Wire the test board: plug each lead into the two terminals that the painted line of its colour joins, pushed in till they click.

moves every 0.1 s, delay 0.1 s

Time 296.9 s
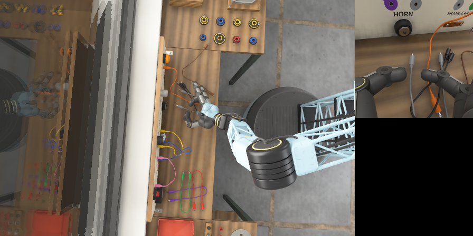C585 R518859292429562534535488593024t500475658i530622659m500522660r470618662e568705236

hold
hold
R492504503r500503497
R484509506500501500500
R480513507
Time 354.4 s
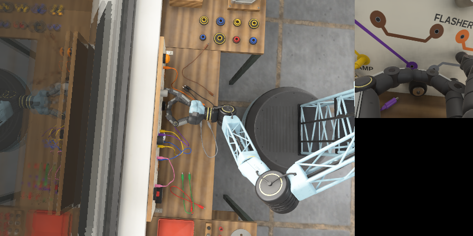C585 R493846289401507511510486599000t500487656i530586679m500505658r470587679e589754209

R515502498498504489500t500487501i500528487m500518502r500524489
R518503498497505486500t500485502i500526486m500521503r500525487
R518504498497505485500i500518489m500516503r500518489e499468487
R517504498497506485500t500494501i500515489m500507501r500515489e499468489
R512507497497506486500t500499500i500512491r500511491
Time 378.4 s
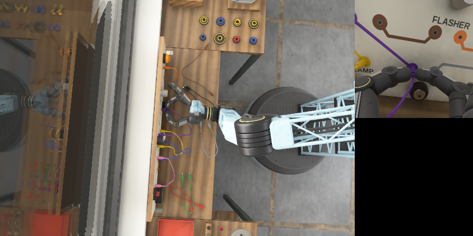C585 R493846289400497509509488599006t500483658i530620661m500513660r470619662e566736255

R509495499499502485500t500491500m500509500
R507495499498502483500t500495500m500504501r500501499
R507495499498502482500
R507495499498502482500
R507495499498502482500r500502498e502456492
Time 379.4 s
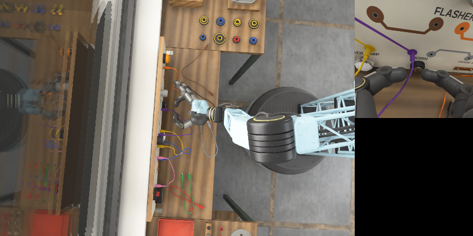C585 R502842288416552515510488599024t500475658i530625657m500523660r470623659e565696252

hold
R500500500
hold
R502498499
R512491498
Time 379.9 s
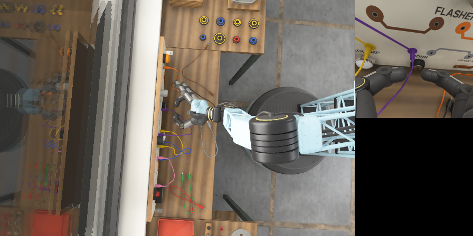C585 R502842288418555515509488599024t500475658i530625657m500523660r470623659e566692252

R525483495
R536478490500501499500e507476489
R539478484e509476483
R529491470500502497500e510484474
R516506457500504495500e510494466
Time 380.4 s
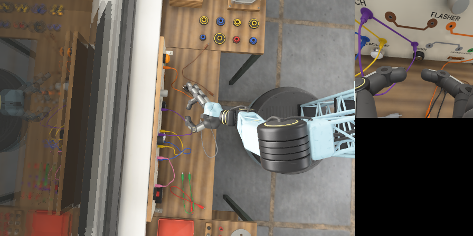C585 R517833283419556515510488599024t500475658i530625657m500523660r470623659e569683248

R506516449500505495500e510501462
R503519448499505494500e511505462
R502520449499505494500
R502519449499504494500
R502520449500504494500
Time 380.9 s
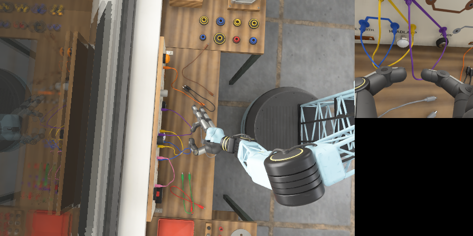C585 R521842256426564521517488598024t500475658i530625657m500523660r470623659e574683230

R502520449500505494500e515509463
R502519449499505494500e516511463
R502519449499504494500
R502519450499504494500
R502519451499504494500
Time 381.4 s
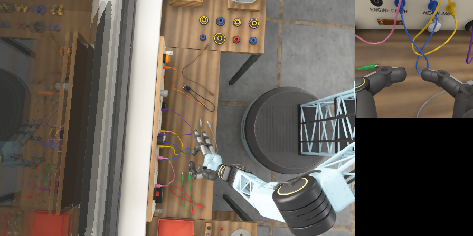C585 R522853230435571526524486596024t500475658i530625657m500523660r470623659e582688211

R502515459499504495500
R502511469499503496500
R501506484
R500502495
hold
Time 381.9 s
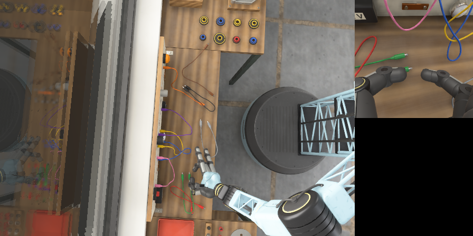C585 R523859213441576529528486595024t500475658i530625657m500523660r470623659e588694201

hold
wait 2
R500499501
R500499502
hold
hold
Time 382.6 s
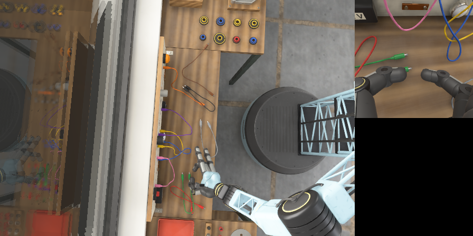C585 R523859213441576528528486595024t500475658i530625657m500523660r470623659e587694202

R500500500
hold
R495504503500498500500
R485509509500494500500
R481514512499492501500
R484514510499493501500
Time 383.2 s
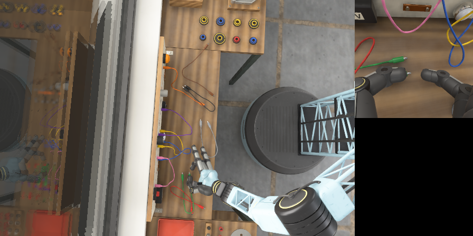C585 R519861216440576525523486596024t500475658i530625657m500523660r470623659e586696203

R492511504
R499509501500498500500
R505506500e501504498
R510502500
R515500499
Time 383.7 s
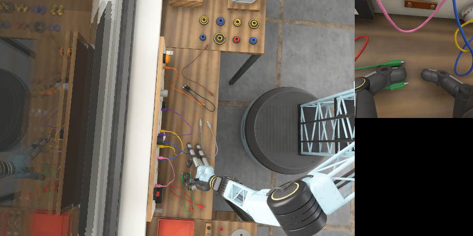C585 R517866217438576521517486598024t500475658i530625657m500523660r470623659e583701207

R516500499
R512495499500501500500
R505485499
R500482497500505500500
R500489496500512501500
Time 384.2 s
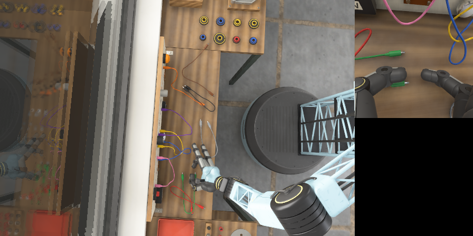C585 R523862217438575522519487597024t500475658i530625657m500523660r470623659e584698206

R501497492500517501500
R501499490500519501500
R501499491501520502500
R502500491501520502500
R503500490501519501500
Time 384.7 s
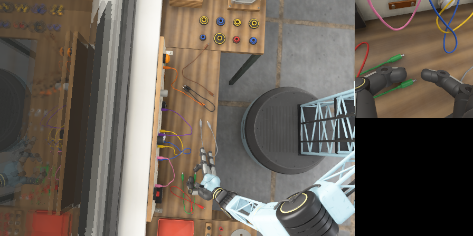C585 R524861213446574541549488586024t500475658i530625657m500523660r470623659e588698200

R502500491501519501500
R502500492500519501500
R502500492500519501500
R501500491501519501500
R501499490501520501500
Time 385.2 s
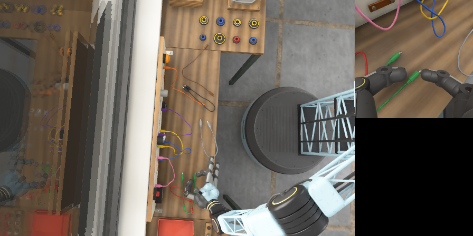C585 R525861208463573557576488564024t500475658i530625657m500523660r470623659e585704203

R501500491501520501500
R501500492501519501500
R502500492501519501500
R501499491501519501500
R501500491501519501500
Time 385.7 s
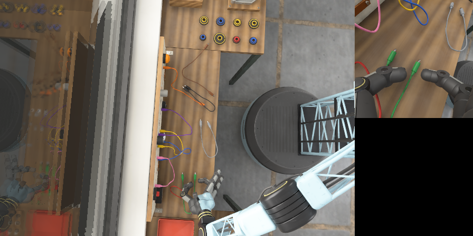C585 R527860204484571568594489533024t500475658i530625657m500523660r470623659e583716206

R501500492502519501500
R501500493502517501500
R501500494501514500500
R501500496500509500500
hold
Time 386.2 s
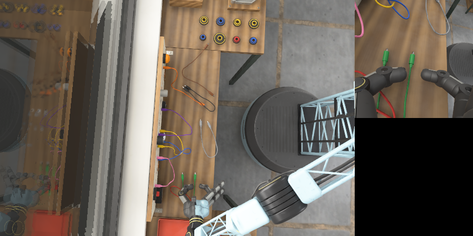C585 R528860199505570571599489503024t500475658i530625657m500523660r470623659e583730208

hold
hold
hold
R500503507500496500500e501492498
R501506514500491500500
R502509518500488500500
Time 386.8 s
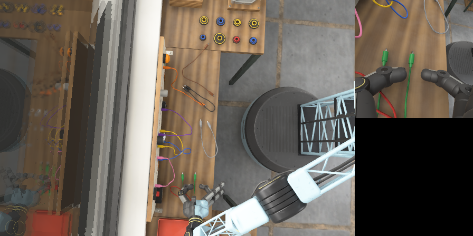C585 R528861200505570571599490504024t500475658i530625657m500523660r470623659e583730208

R502510519499488500500
R501512514499491500500
R501513508499495500500
R501510503
hold
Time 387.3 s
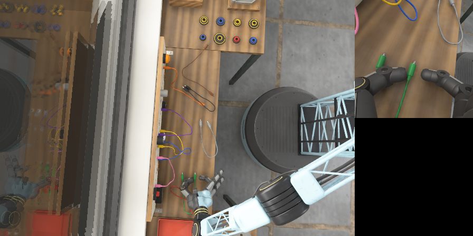C585 R528867208492570571597490521024t500475658i530625657m500523660r470623659e582725208

R501503501500500500500t500502501m500496500r500502498
Rt500504501m500495500
Rm500495499
R502503501t500503501m500494500
Rt500503501m500495500
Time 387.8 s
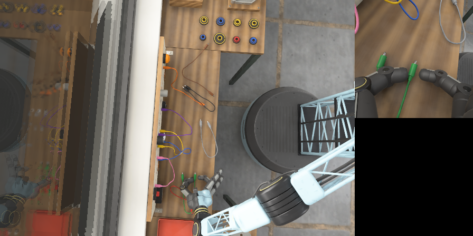C585 R528867208491571570597491521017t500478657i530625657m500519660r470622659e582725208

Rm500495500
Rt500503501m500495500
Rt500503501m500495500
Rt500504501m500495500
Rt500502499i500499501m500495497r500502498
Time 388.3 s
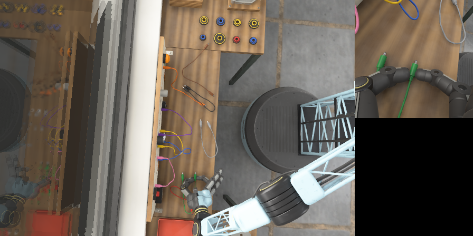C585 R528867208491571570597491521008t500481657i530625657m500512660r470622659e582725208

Rt500509495i500496503m500484489r500499501
Rt500515490i500493506m500475480r500496504
R502498501t500516490i500492507m500473479r500493506
R502490501t500518489i500492506m500471478r500491507
R500483500t500517490i500492506m500472480r500492506
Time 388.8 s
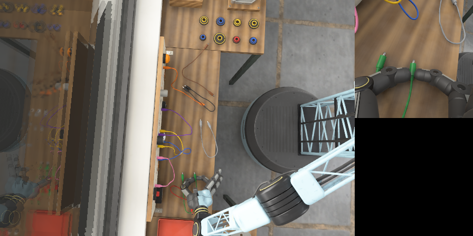C585 R528867208492571570597491521005t500483657i530619662m500511660r470618663e582725208

R499480499t500514492i500492506m500477485r500492506
R500486500t500510494i500492505m500482488r500492505
R500493500t500508495i500492505m500485490r500495503
Ri500495503
Ri500494503r500497501
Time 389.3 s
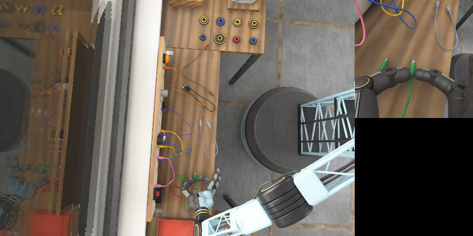C585 R528860208492571570597490521004t500483658i530606671m500510661r470606672e581718209

hold
R498493496501497500500r500496502
R494482488503492501500i500496502r500495503
R491472480504488502500
R490466476505486503500t500509495i500496501m500483489e516476477
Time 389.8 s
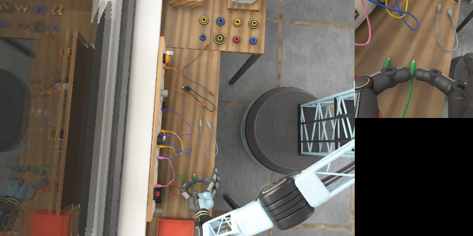C585 R527857206488569571596490526004t500483658i530600674m500510661r470601674e582715207

R488463475505484504500i500497501m500485490r500499500e518471477
R487462476504484504500i500497501m500483489e517471479
R487464479504484504500
R488467482504484504500m500485490r500498501
R488468485504485505500t500508495r500497501
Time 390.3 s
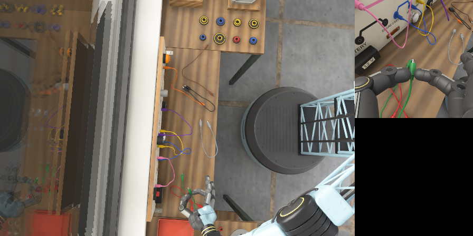C585 R520838193464562569586493551004t500483658i530595676m500510661r470598675e591701196

R487469488503485505500
R487470490503485505500
R487471491503486505500r500499500
R487471491502486505500t500508496
R487471491502485505500
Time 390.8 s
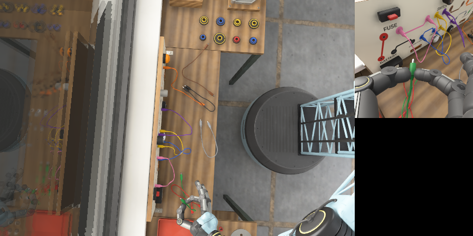C585 R513821187441554560569496572004t500483658i530595676m500510661r470595676e598687191

R487471492502485505500
R488470492501485505500
R487468492501485506500t500509495e516473496
R489467494501486506500m500486492e516474496
R490467495502487505500t500510494m500485491e514475499
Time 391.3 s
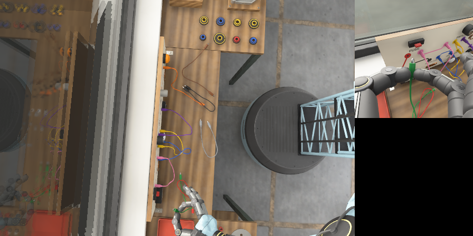C585 R505805182422547542547499588004t500482659i530595676m500509660r470594676e605673190

R491467497502488505500
R492468499501489505500m500486492
R494467500501490505500
R494467501501490505500
R493467501501490505500
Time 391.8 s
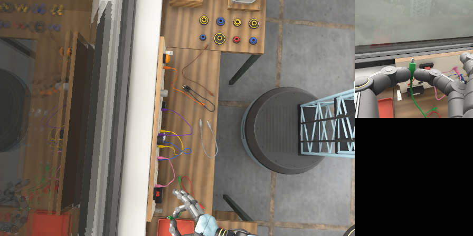C585 R501788180411538525527500596004t500482659i530595676m500510660r470594676e611660191

R494469501501491504500
R495471501500492504500
R496479501500494503500
R498490501500497502500
hold
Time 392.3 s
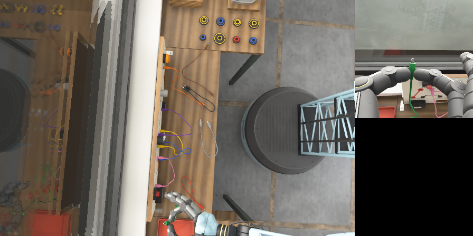C585 R498772180406531511512501599004t500482659i530595676m500510660r470594676e613649196

hold
hold
hold
hold
hold
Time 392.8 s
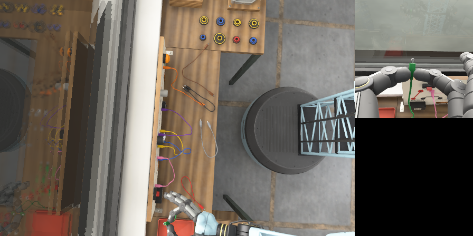C585 R498772180405531510511501599004t500482659i530595676m500510660r470594676e613649196

hold
hold
hold
hold
Rm500487493
